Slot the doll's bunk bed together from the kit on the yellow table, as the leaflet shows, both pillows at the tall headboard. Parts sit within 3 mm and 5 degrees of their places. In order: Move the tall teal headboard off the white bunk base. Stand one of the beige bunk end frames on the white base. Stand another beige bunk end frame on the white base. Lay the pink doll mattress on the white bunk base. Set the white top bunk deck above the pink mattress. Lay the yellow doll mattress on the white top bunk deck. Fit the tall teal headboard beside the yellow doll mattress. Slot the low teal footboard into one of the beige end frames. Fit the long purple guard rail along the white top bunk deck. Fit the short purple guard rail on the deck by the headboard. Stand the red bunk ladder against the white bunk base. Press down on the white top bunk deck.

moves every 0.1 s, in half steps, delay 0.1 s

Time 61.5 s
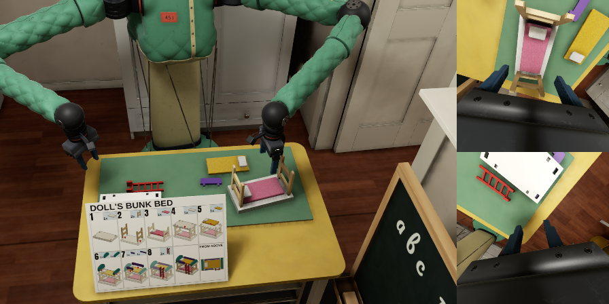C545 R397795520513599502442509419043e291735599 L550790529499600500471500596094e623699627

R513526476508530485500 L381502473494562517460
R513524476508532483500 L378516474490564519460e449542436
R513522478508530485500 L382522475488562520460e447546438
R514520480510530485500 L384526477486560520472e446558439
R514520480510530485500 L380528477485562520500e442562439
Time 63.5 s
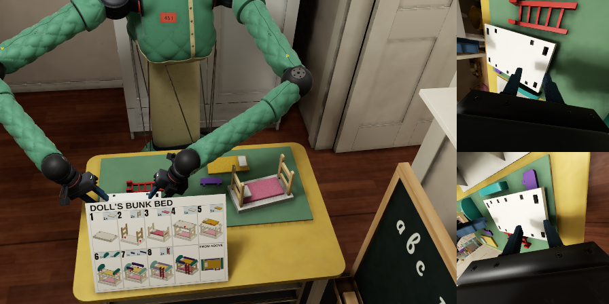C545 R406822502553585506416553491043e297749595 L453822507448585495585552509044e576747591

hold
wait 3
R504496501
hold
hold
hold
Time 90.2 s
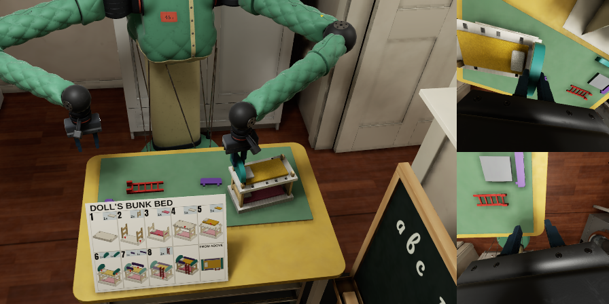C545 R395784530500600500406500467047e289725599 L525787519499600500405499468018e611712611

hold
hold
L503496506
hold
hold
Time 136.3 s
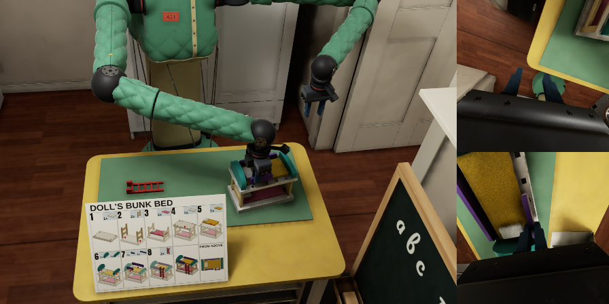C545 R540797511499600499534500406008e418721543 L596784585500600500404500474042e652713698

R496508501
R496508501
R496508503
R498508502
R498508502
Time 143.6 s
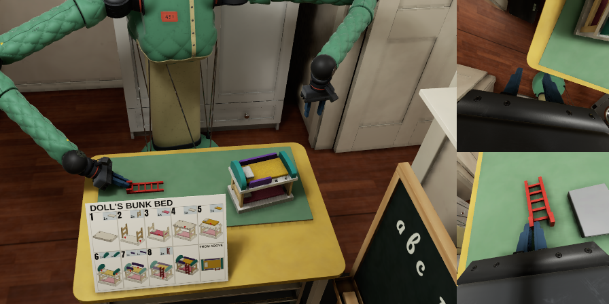C545 R423834534576564511514501401008e292746601 L596784585500600500404500474042e652712698

R502416502498500500500e492468501
R508392501496498501500e490460501
R514378498494498501500e494464499
R522374495492496501500e496470497
R531372494488494502500e502470488
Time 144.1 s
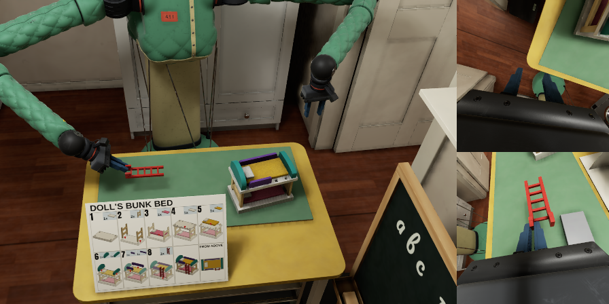C545 R425809533575565509514497401008e288737603 L596784585500600500404500474042e652712698

R539374493484492502500
R547382490480492503500
R557386486476490503500
R567392485473488506500
R577396484469488506500e548476435
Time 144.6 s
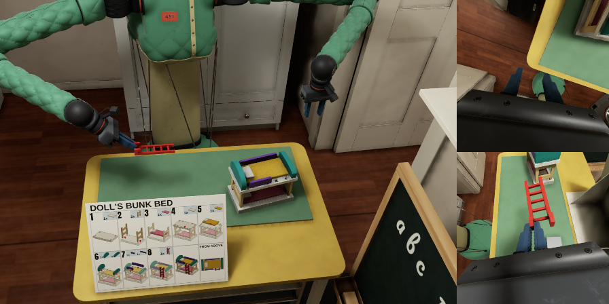C545 R438777530573568503523480405008e291730598 L596784585500600500404500474042e652712698

R582408483467486506500
R592410480463482509500
R598422479461482513500
R604430476457480514500
R610440475456478516500e607466409
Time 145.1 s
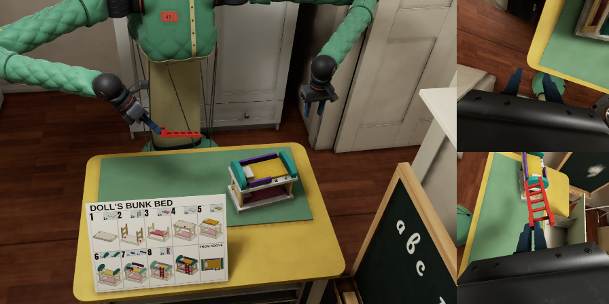C545 R462754524566574490540454421008e306723580 L596784585500600500404500474042e652712698

R612448477456478518500
R614458477456476520500
R616466477457474524500
R618478476457474526500e640460429
R618486476459474526500e639460439
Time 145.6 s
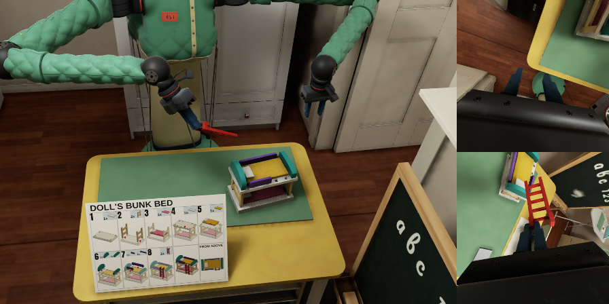C545 R493743516556579474565439455008e336713558 L596784585500600500404500474042e652713698

R616496477459474528500e643460449
R616506479460474530500
R614518479462474531500
R616530481464472535500
R609542482468474534500
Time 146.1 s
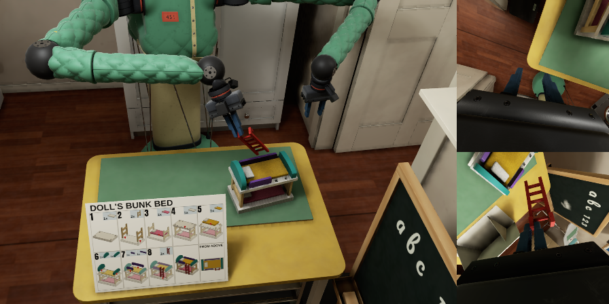C545 R526745510542580457588452496008e373702545 L596784585500600500404500474042e652712698

R603552484470474534500
R595566489472476532500
R590580492474478532500e644510503
R574594496480482529500
R563604502483484524500
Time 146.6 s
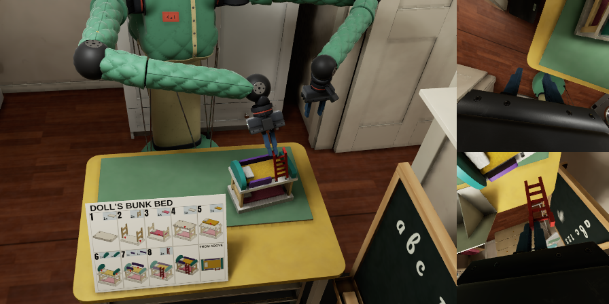C545 R554763506528578444595484525008e409699543 L596784585500600500404500474042e652712698

R543614508488488518500
R526618515492492513500
R505608526495494509500
R492584533
R485552540
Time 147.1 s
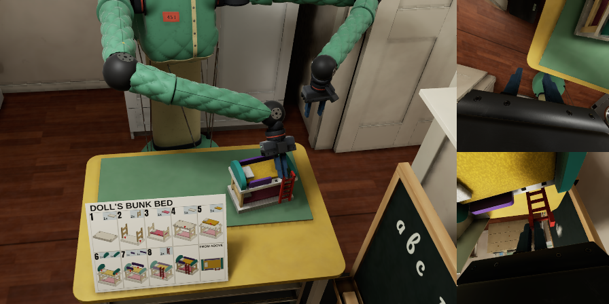C545 R563792509522577440594499534008e428710545 L596784585500600500404500474042e652712698

R483526541500500502500
R489506526
R497500510500500500500
R498498502
hold
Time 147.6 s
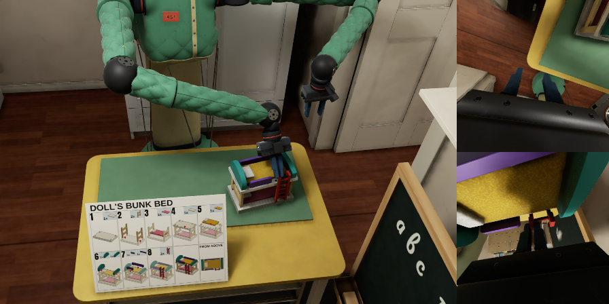C545 R561797516522576439594500534008e428713545 L596784585500600500404500474042e652712698

hold
hold
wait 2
R494494503
hold
hold
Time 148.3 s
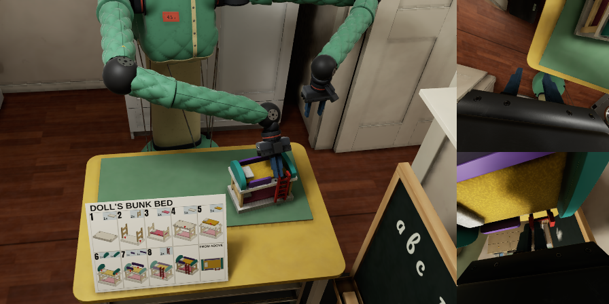C545 R560797516522576439594500534008e428713545 L596784585500600500404500474042e652712698

hold
R496498503
R496502503
R496506501502500502500
R494506501
R494506501
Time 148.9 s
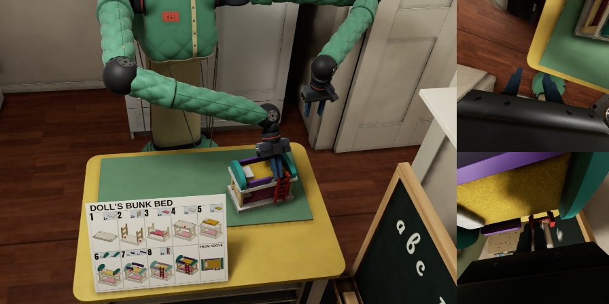C545 R560798515522577440594500534008e428714545 L596784585500600500404500474042e652712698

R496508503
R498512502
R498498500500500500500
R498498502
hold
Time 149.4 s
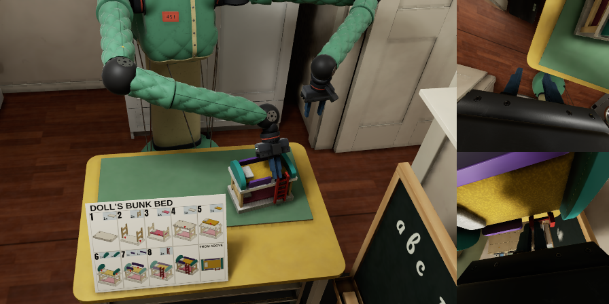C545 R560798515522577440594500534008e428714544 L596784585500600500404500474042e652712698

hold
R496492503
hold
hold
R498492502
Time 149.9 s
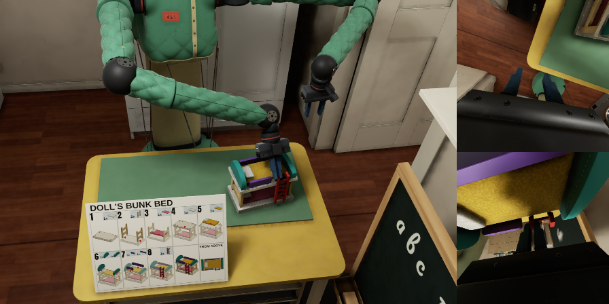C545 R560798515522577440594500534008e428714544 L596784585500600500404500474042e652712698

R498488502
R498488502
hold
hold
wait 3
R498500502500500502500
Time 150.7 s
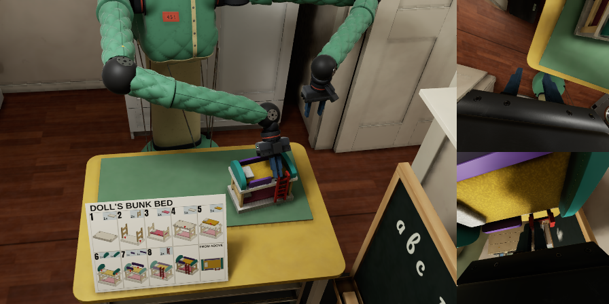C545 R560797515522577440594500534008e428713544 L596784585500600500404500474042e652712698

R498504502
R498506502
R498508502500500502500
R496508503
R496512503
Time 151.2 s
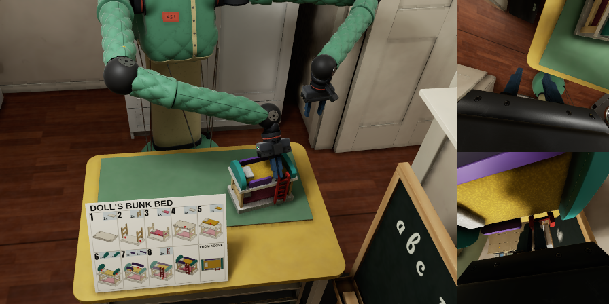C545 R560798515520577440594502534008e429714545 L596784585500600500404500474042e652712698

R498498500500500500500
hold
hold
hold
hold
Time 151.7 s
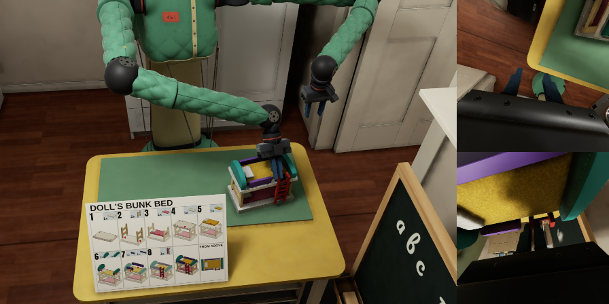C545 R560799515520577440594502534008e429714545 L596784585500600500404500474042e652712698

hold
R496490503502500500500
R496486503
hold
hold
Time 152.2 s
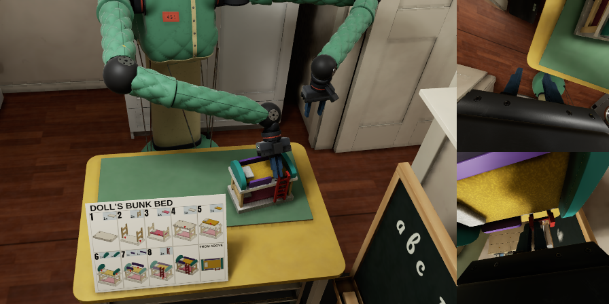C545 R560797515520578440594501534008e428713545 L596784585500600500404500474042e652712698

hold
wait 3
R498502502
R499506504
R497508504
R496508503
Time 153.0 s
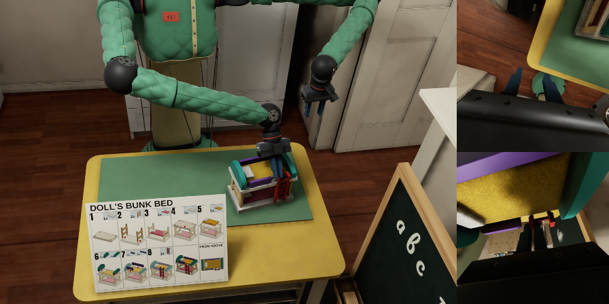C545 R560798515520577440594501534008e429713545 L596784585500600500404500474042e652712698

R496510503
R496514503
R498498502
hold
hold
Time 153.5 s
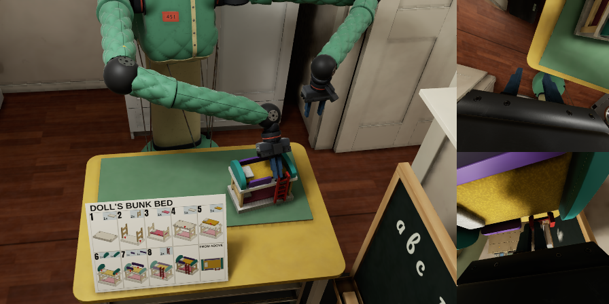C545 R560798516521577440594501534008e429714545 L596784585500600500404500474042e652712698

R496498503
hold
hold
R496492503
R496486503
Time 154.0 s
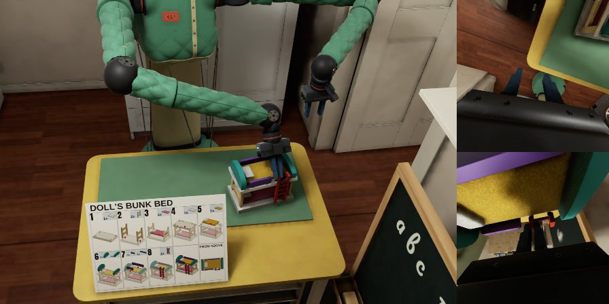C545 R560798516521577440594501534008e429714545 L596784585500600500404500474042e652712698

hold
hold
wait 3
R496498503
R496502503
R496506503502500500500
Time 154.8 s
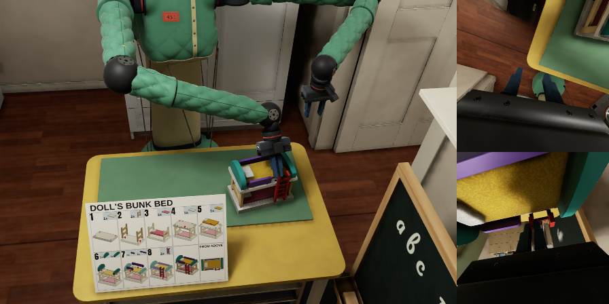C545 R560797515520577440594501534008e428713545 L596784585500600500404500474042e652712698

R496508503
R496508503
R496510503
R496514503
R498498502
